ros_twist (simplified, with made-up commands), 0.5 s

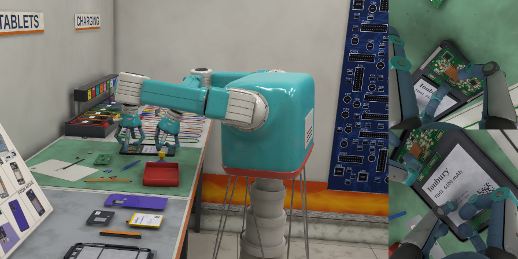R 408 53 820, 35 13 -93, -87 -31 -37, 5, tips 0 1 123, 19 0 91, 0 19 91, -19 0 91. L 515 85 824, 0 0 -100, 93 36 0, 20, tips 0 17 111, 93 0 112, 0 -17 111, -92 0 112. Base. Camera -283 1464 1303, 35 -90 -25, -93 -38 4

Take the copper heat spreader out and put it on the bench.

right_twist: {linear: {x: 0.000, y: 0.000, z: 0.000}, angular: {x: 0.00, y: 0.00, z: 0.00}}
right_gripper: {position: 0.010}
right_thumb: {thumb_x: 0.000, thumb_y: -0.003, thumb_z: 0.001}
right_index: {index_x: 0.000, index_y: 0.000, index_z: 0.000}
right_middle: {middle_x: 0.000, middle_y: 0.000, middle_z: 0.000}
right_ring: {ring_x: 0.000, ring_y: 0.000, ring_z: 0.000}
left_twist: {linear: {x: -0.003, y: -0.001, z: -0.017}, angular: {x: 0.00, y: 0.00, z: 0.00}}
left_gripper: {position: 0.020}
left_thumb: {thumb_x: 0.000, thumb_y: 0.000, thumb_z: 0.000}
left_index: {index_x: 0.000, index_y: 0.000, index_z: 0.000}
left_middle: {middle_x: 0.000, middle_y: 0.000, middle_z: 0.000}
left_ring: {ring_x: 0.002, ring_y: 0.000, ring_z: 0.002}
cmd_vel: {linear: {x: 0.000, y: 0.000}, angular: {z: 0.000}}
